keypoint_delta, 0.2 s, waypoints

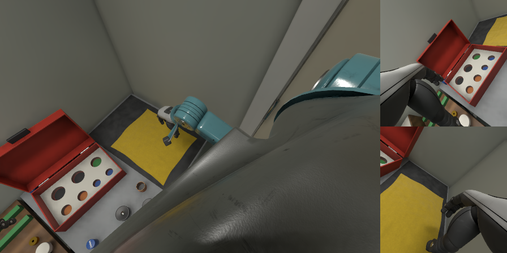R -78 557 322, 0 100 -1, -64 0 77, 65, tips 15 7 124, 21 87 126, 4 87 125. L -421 487 -42, 0 100 0, 55 0 -84, 96, tips 15 12 123, 21 -106 124, 4 -106 125. Base. Head -42 59. Camera 711, 0 86 51, 100 0 0

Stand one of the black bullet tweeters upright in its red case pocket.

R499500499504499496498499503t500500500i500500500 L499500498500500501500500502 B506486489
